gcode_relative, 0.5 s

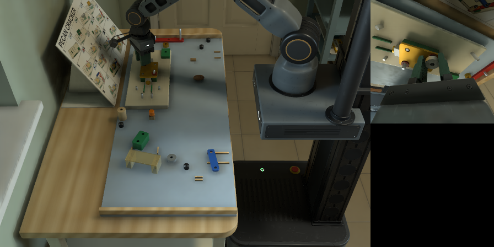R 581 -153 84, 0 0 -100, 52 -85 0, 27. Base. Camera 375 1151 1025, 3 -71 -70, -100 -2 -2

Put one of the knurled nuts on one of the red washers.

G91 G1 X-0.4 Y0.6 Z-0.2 A0.1 B0.3 C-57.1 S0.0
